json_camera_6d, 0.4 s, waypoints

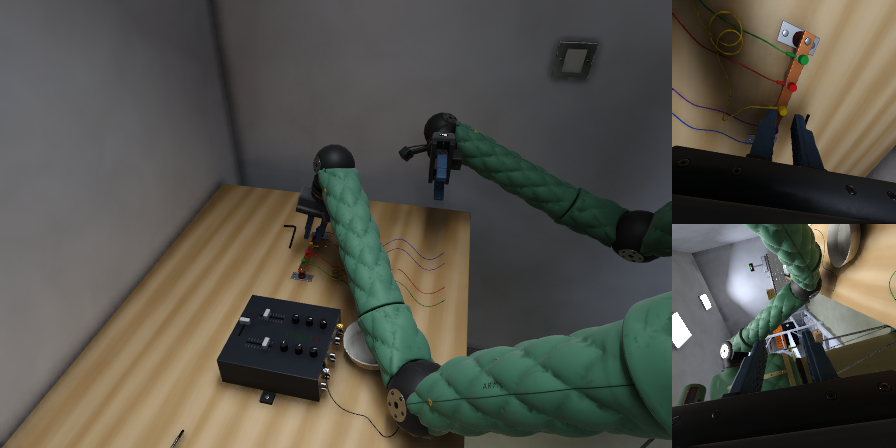R 220 -81 987, -18 70 -70, 5 71 70, 41. L -55 26 1133, -25 74 63, -96 -27 -7, 18. Camera 758, -2 -81 -59
{"right": {"position": [0.220, -0.081, 0.987], "rotation": [-0.982, -0.091, 0.166, 0.052, 0.713, 0.700], "gripper": 0.041}, "left": {"position": [-0.055, 0.026, 1.133], "rotation": [-0.119, 0.623, -0.773, -0.962, -0.266, -0.066], "gripper": 0.018}}

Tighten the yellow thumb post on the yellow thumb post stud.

{"right": {"position": [0.221, -0.082, 0.987], "rotation": [-0.980, -0.096, 0.172, 0.053, 0.712, 0.700], "gripper": 0.041}, "left": {"position": [-0.061, 0.026, 1.136], "rotation": [0.607, 0.507, -0.612, -0.793, 0.336, -0.508], "gripper": 0.018}}
